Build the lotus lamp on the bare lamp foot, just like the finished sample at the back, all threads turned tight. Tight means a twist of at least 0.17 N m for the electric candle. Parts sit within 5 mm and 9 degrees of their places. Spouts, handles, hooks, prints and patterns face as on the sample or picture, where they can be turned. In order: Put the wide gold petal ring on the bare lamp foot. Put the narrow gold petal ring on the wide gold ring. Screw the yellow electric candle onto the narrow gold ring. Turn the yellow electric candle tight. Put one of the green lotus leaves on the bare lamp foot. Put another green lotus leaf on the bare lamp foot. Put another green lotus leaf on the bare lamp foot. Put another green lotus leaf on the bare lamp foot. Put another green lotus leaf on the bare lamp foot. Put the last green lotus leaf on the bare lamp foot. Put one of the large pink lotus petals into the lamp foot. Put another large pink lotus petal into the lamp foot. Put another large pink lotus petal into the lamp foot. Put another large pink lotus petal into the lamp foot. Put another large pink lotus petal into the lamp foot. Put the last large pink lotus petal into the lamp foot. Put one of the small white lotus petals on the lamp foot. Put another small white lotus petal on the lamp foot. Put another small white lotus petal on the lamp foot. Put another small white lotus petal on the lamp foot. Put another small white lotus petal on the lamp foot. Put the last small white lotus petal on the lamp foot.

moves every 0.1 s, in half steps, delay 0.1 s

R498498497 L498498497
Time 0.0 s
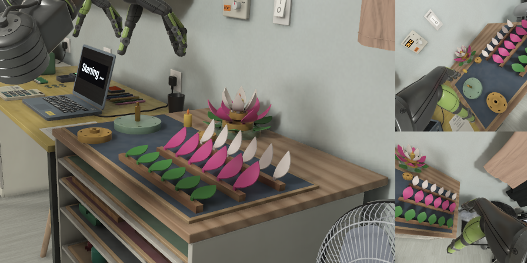C516 R480540518500600500596500527096t515488623i521606624m504606625r487607622l472604602e433530449 L433545622501600499404500472096t515512623i521394624m504394625r487393622l472396602e351540639

R498492497 L498492497
R499478498e501482502 L499476498e504482499
R499462498e501466502 L499460498e504464499
R498452497e501456502 L498450497e504456499
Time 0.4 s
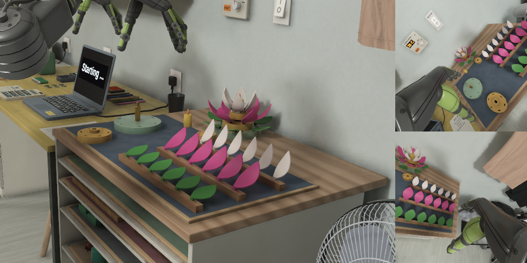C516 R480537518500600500596500527096t515488623i521606624m504606625r487607622l472604602e433528450 L433541622501600499404500472096t515512623i521394624m504394625r487393622l472396602e351538639

R498452497e500456503 L498452497e506458498
R498460497e501464502 L499460496e504464499
R498470497e500470500 L498470497e499468498
R498482497e500480497 L499482498e496476501
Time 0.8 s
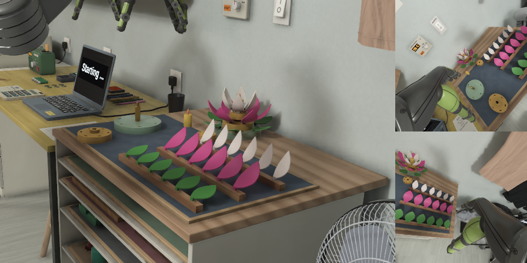C516 R480527518500600499596500527096t515488623i521606624m504606625r487607622l472604602e433519450 L433532622501600499404500472096t515512623i521394624m504394625r487393622l472396602e352529639

L499494498
hold
hold
hold
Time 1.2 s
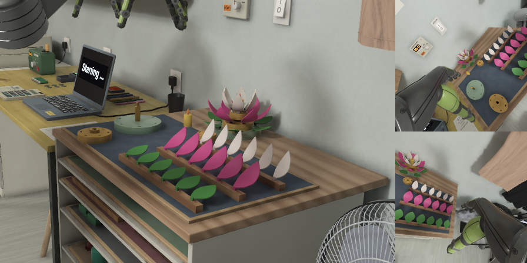C516 R480526518500600499596500527096t515488623i521606624m504606625r487607622l472604602e433517449 L433531622500600499404500472096t515512623i521394624m504394625r487393622l472396602e351526639

hold
B503500499
B509499496
B518497493
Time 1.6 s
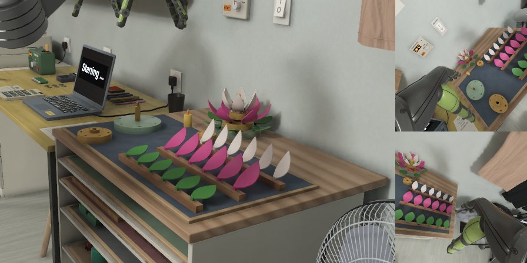C516 R480526518500600499596500527096t515488623i521606624m504606625r487607622l472604602e433516449 L433531622501600499404501472096t515512623i521394624m504394625r487393622l472396602e351526639

B526495490
B533494487
B539493484
B544492482
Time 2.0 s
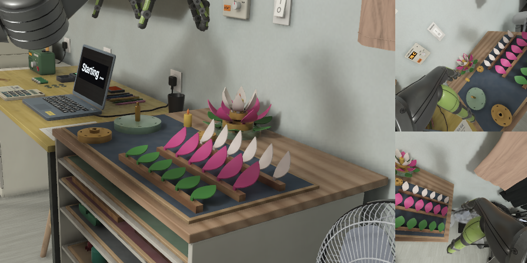C516 R493526514500600499597500523096t515488623i521606624m504606625r487607622l472604602e442517448 L450531619501600499403500476096t515512623i521394624m504394625r487393622l472396602e366526640

B548492481
B550492480
B551491479
B550491479
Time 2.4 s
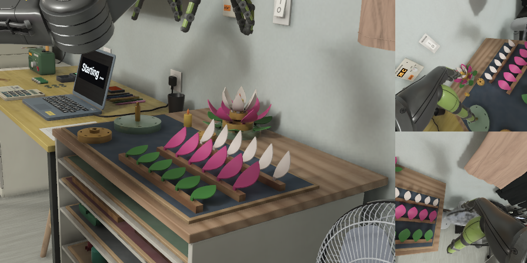C516 R515526506500600499598500518096t515488623i521606624m504606625r487607622l472604602e459516443 L479531614501600499402500482096t515512623i521394624m504394625r487393622l472396602e394526639

B548492480
B545492482
B540493484
B535494486
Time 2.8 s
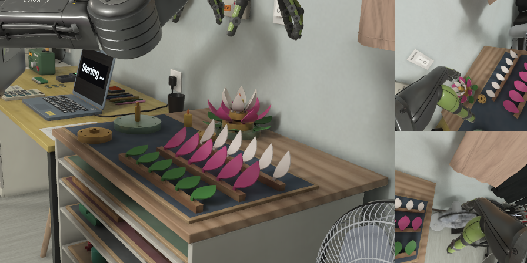C516 R536526497500600500599501512096t515488623i521606624m504606625r487607622l472604602e477516437 L506531607500600499401500488096t515512623i521394624m504394625r487393622l472396602e424526637

B528495488
R496496498 B520497492
B512498495
B505499498
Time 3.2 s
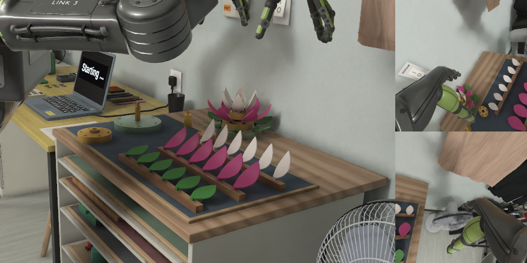C516 R547526491499600500600501509096t515488623i521606624m504606625r487607622l472604602e487516433 L521531602500600499400500491096t515512623i521394624m504394625r487393622l472396602e441526635

hold
hold
hold
hold
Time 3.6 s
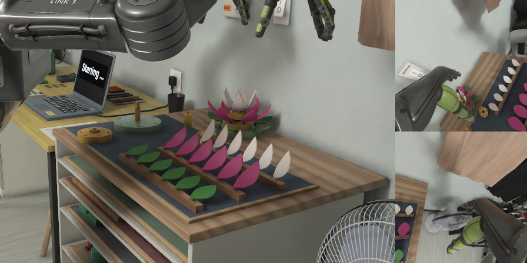C516 R547526491500600500600500508096t515488623i521606624m504606625r487607622l472604602e488516433 L520531602501600499400501491096t515512623i521394624m504394625r487393622l472396602e443526635

hold
hold
hold
hold
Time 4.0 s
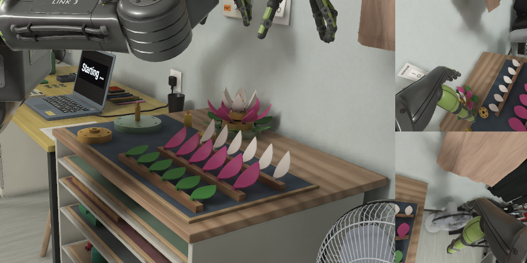C516 R548526491500600499600501508096t515488623i521606624m504606625r487607622l472604602e488516433 L521531602500600499400500491096t515512623i521394624m504394625r487393622l472396602e443526635

hold
hold
Lr500503501
Li501500500m501500500r500525500l501510505
Li502500500m502500500r501555484l504540505
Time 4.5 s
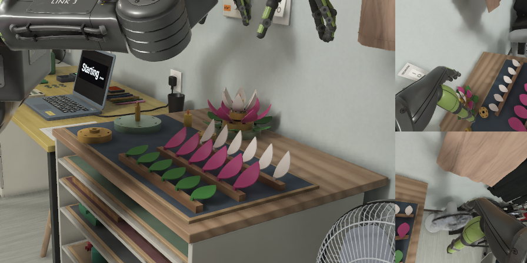C516 R547526491500600500600500508096t515488623i521606624m504606625r487607622l472604602e488516433 L521531602500600499400500491096t515512623i521394624m504394625r487394622l472396602e443526635

Li502500500r502558458l507562483
Lr502536447l506550456
Ll503522457
Ll500502478
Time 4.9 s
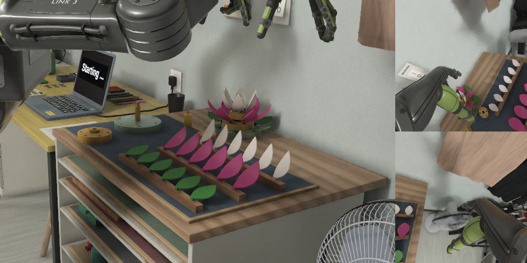C516 R547526491500600500600500508096t515488623i521606624m504606625r487607622l472604602e488516433 L521531602500600499400500491096t515512623i523394624m506394625r489460574l479462575e443526635

Lr501500496l501500494
R498498497 Ll501500498
R493498490 L493502498r500500499l501500498
R487498480 L486506498500502500500l500500498
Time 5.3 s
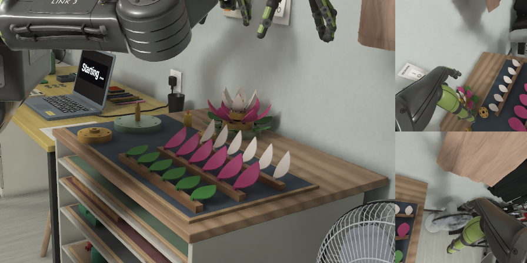C516 R547526491500600499600500508096t515488623i521606624m504606625r487607622l472604602e488516432 L521531602500600499400500491096t515512623i523394624m506394625r490460566l479462563e443526635

R480498463 L474514499500504500500l500500498
R469498446 L464522502500506500500
R459498428 L452532503500508500500
R453498418 L442540503500510500500l500499499
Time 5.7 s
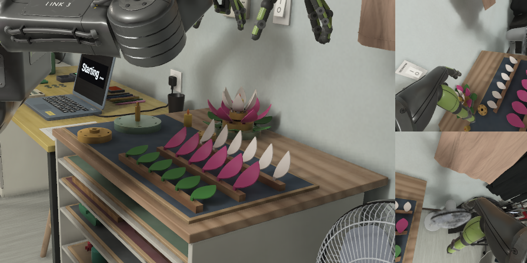C516 R543526484500600499600500508096t515488623i521606624m504606625r487607622l472604602e485518426 L516535603500600499400500494096t515512623i523394624m506394625r490460566l479462561e438528638

R450498410e453504420 L430550507500512500500
R449498406e442496416 L422556509500512500500e388482531
R448498407 L412564509501514502500e369452526
R448498407 L407568510501516502500e360422513
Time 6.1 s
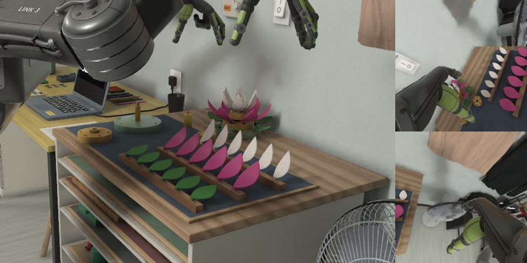C516 R533526465500600500600500508096t515488623i521606624m504606625r487607622l472604602e474519408 L502546605501600499400501502096t515512623i523394624m506394625r490460566l479461560e417527645

R449500406 L404572509498516501500e365404494
R450498407 L406570511498514501500e379396478
R453500410 L406570511498514501500e402406466
R455500416 L406568511499516498500e420424460
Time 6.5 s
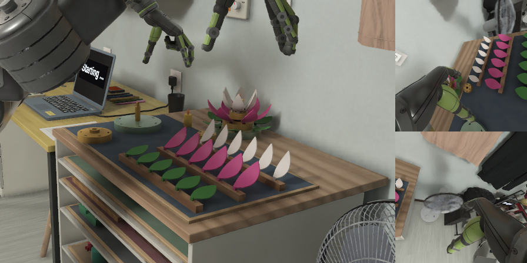C516 R521526444500600500600500508096t515488623i521606624m504606625r487607622l472604602e458520392 L481562608500600500401500514096t515512623i523394624m506394625r490460566l479461560e388507644

R461500432 L407568512499516498500
R470498447 L407570512500516500500
R479498466 L407570512498516501500
R488498481 L411568512498516501500
